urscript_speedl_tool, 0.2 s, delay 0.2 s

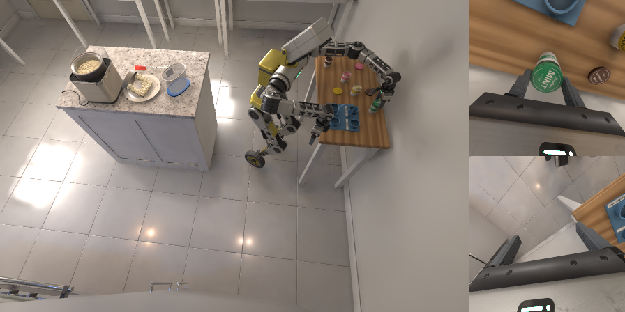R 415 1192 742, 0 100 0, 56 0 83, 110. L 877 1271 1028, 10 100 0, 7 0 100, 60. Base. Camera 2204, -3 89 46, 100 4 0

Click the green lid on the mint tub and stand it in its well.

speedl(in_tool([0.000, 0.000, 0.000, 0.00, 0.00, 0.00]), a=5) # right
rq_move(0) # right
speedl(in_tool([-0.005, 0.002, 0.018, 0.00, 0.00, 0.00]), a=5) # left
rq_move(149) # left
set_base([0.000, 0.000, 0.00])
